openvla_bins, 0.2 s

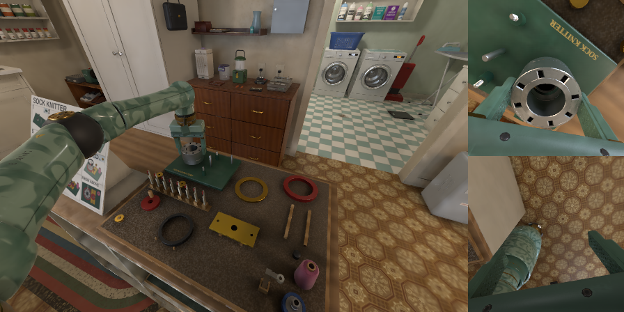R 447 174 161, 0 80 60, 91 25 -33, 110. L -159 -20 670, 1 79 61, -100 -2 4, 79. Base. Camera 469, 0 -80 -60

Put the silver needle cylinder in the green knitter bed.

128 128 128 128 128 128 255 128 130 129 128 128 128 160 128 128 128
